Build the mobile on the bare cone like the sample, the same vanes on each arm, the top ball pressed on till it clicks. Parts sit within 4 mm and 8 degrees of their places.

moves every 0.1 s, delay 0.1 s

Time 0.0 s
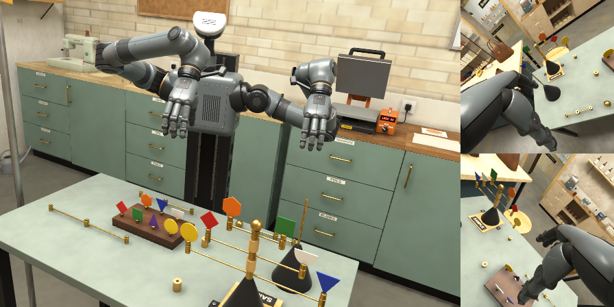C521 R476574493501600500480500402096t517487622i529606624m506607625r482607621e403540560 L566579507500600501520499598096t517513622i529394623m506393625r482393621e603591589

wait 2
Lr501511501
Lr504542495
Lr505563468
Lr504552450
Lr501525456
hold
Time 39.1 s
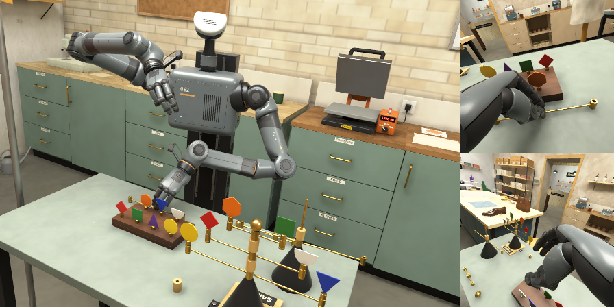C521 R464567517548585481496480402046t517516623i526578624m506578624r487540567e365538597 L452653524458591505521504598004t517460623i524448625m506431623r487460567e562630572

Lt501490497r500500497
Lt500498499i500502499m500499501r500500497
Lr500500497
Lr500500497
Lm500499502r500499498
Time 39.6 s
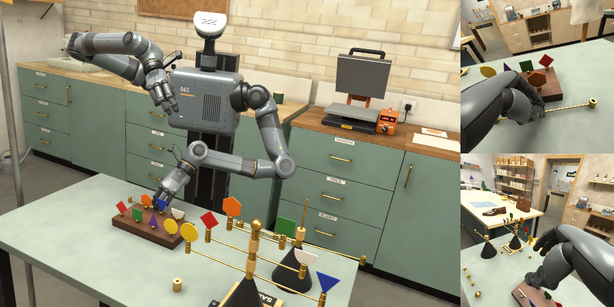C521 R464567517548585481496480402046t517516623i526578624m506578624r487540567e365538597 L452653524458591505521504598003t516459623i524448625m506432622r487460561e562630571

Lm500499502
hold
hold
Lr500500501
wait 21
L498512502
L498502502
L499488500
L504471491
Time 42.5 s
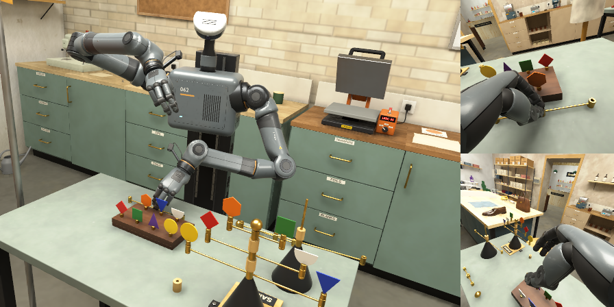C521 R463567517549585481496480402046t517516623i526578624m506578624r487540567e365538597 L452651524459591508521501598004t516460623i524448625m506431624r487459561e561630570

L512457483
L519454479e510481480
R502500500 L524455476t500498501i500501500m500504500r500501505
L527459475
L529461474i500501500m500504501
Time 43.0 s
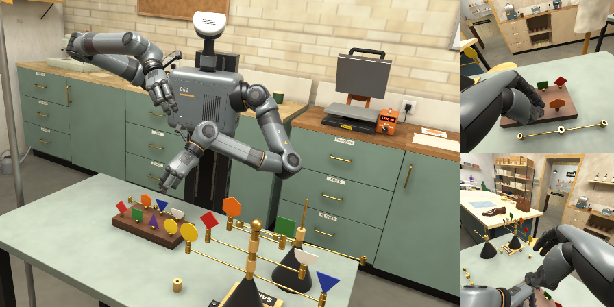C521 R463567517549585481496480402046t517516623i526578624m506578624r487540567e365538597 L460630514458590509522500598003t516460624i524448625m506433624r487459564e565623562

L530463474t501498500m500504501
R500500501 L532465475m500505500r500500501
R499500501 L534468474m500506499
L536469473m500506499
L538471473m500505500
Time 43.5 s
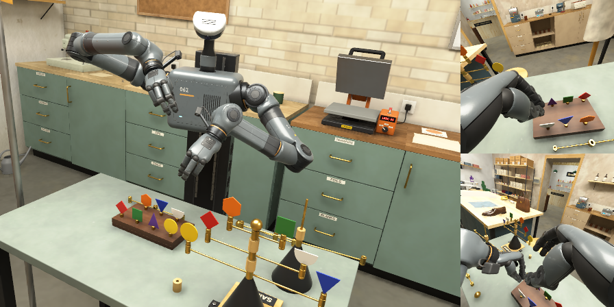C521 R463567517549585481496480402046t517516623i526578624m506578624r487540567e365538597 L480609498458590510522500598000t516459624i524447625m506441624r487460567e574611558

L540473473m500504500
L540475473500501500500m500505500
L541475473m500505500
L542478474t501495499i500503499m500500499r500500499
L543480473t501496499m500499500r500500498
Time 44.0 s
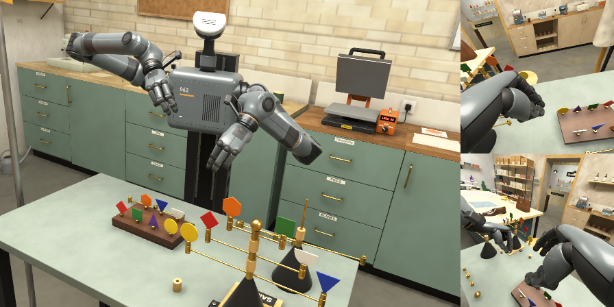C521 R463567517549585481496480402046t517516623i526578624m506578624r487540567e365538597 L502595483458590510523500597000t517459624i524447625m506447624r487460567e580603557

L544481473
L545482473t500496499
L546485473r500500499
L546487474t501497499
L546489474
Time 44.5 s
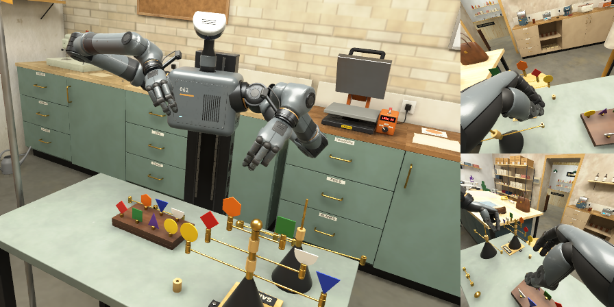C521 R463567517549585481496480402046t517516623i526578624m506578624r487540567e365538597 L524587470458590510523500597000t516458624i524447625m506446625r487460565e582596556

L547491474499500499500
L547495474
L548498474
L548504475500500500500r500500499
L545511477t501496499
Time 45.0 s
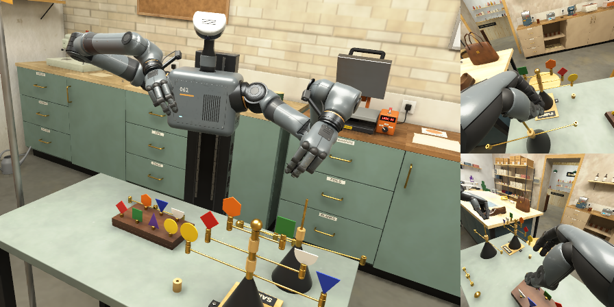C521 R463567517549585481496480402046t517516623i526578624m506578624r487540567e365538597 L549584455458590510524500597000t517458624i524447625m506446625r487460564e582588551

L535516483
L523517489
L510511495499500499500
L503504499t501497499
hold
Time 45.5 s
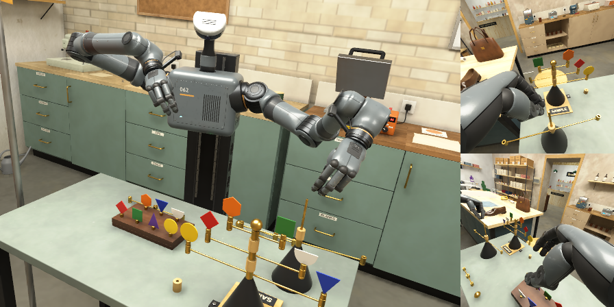C521 R463567517549585481496480402046t517516623i526578624m506578624r487540567e365538597 L563591449458590510525500597000t517458624i524447625m506446625r487460563e580584548

hold
Lt500497499
hold
hold
hold
hold
hold
hold
hold
hold
hold
hold
hold
hold
hold
hold
hold
hold
hold
hold
hold
Lt501496499
hold
hold
Lt501497499
hold
hold
hold
hold
hold
hold
hold
Lr500500499
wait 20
Li500502499
hold
hold
Li500503499m500501499
Lt500497498r500499500
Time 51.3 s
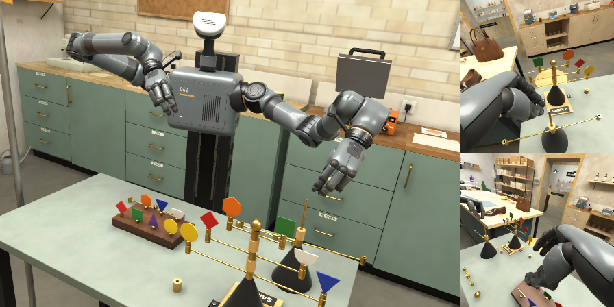C521 R463567517549585481496480402046t517516623i526578624m506578624r487540567e365538597 L563591449459591510524500597000t516457624i524446625m506446624r487460563e580584548

Lr500499499
L497500500
L485502501500501498500t501503500i500497500m500495501r500500501
L471505502499502497500t500514501i501485501m500487501r500501503
L457508506499502495500t501521501i502483501m500482501r500501505
L449509510498502494500t500519500i502483499m500485500
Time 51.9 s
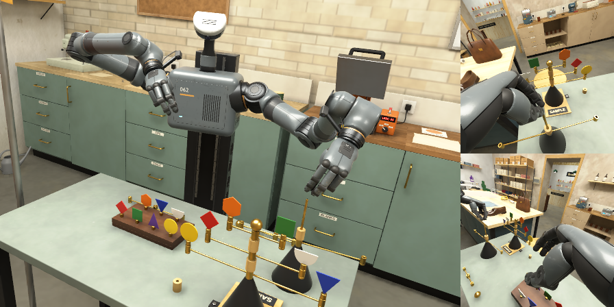C521 R463567517549585481496480402046t517516623i526578624m506578624r487540567e365538597 L554592449462592510526501597010t516465623i525439626m506438625r487459564e579588549

L447510515498503494500i501491499m500492500
L449511520498504493500t500504500e502512507
L452513525497504493500i500499500
L455513530497503493500
L457514534498503494500
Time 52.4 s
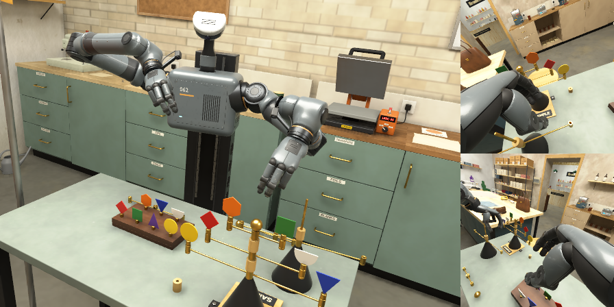C521 R463567517549585481496480402046t517516623i526578624m506578624r487540567e365538597 L528599460475597507531501595036t516480624i526427625m506427625r487460567e580596553

L460514536498503494500
L462516537498503494500
L463517538499503494500
L464518539499503495500
L464517538499503496500
